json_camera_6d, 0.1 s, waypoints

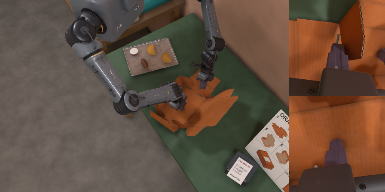R 208 66 1834, 30 44 85, -61 77 -19, 0. L 328 -43 1849, -5 77 64, -66 46 -60, 0. Base. Camera 1618, -7 -53 -85
{"right": {"position": [0.208, 0.066, 1.834], "rotation": [0.736, 0.459, -0.498, -0.608, 0.772, -0.186], "gripper": 0.000}, "left": {"position": [0.328, -0.043, 1.849], "rotation": [0.753, 0.450, -0.481, -0.657, 0.460, -0.598], "gripper": 0.000}, "base": [0.000, 0.000, 0.000]}

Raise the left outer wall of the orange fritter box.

{"right": {"position": [0.207, 0.070, 1.841], "rotation": [0.733, 0.458, -0.503, -0.609, 0.771, -0.187], "gripper": 0.002}, "left": {"position": [0.344, -0.081, 1.871], "rotation": [0.753, 0.466, -0.465, -0.657, 0.499, -0.565], "gripper": 0.000}, "base": [0.000, 0.000, 0.000]}
